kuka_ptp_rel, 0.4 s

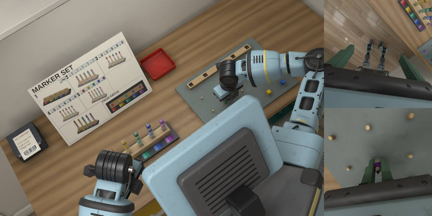R joints 99 94 -87 114 84 -74 50, 362 -511 25, 1 0 -100, -50 -87 0, 15. L joints 153 17 -81 85 -57 110 -103, 423 54 423, 0 0 -100, 0 -100 0, 110. Torso joints 390. Base. Camera 92 228 1481, 30 -36 -88, -89 -43 -13

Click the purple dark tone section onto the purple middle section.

R: PTP_REL {A1 3.23, A2 -2.43, A3 6.08, A4 1.78, A5 2.81, A6 -8.97, A7 3.55}
R: GRIP(0.0)
L: PTP_REL {A1 -0.08, A2 0.00, A3 -0.05, A4 -0.13, A5 -0.08, A6 0.01, A7 -0.16}
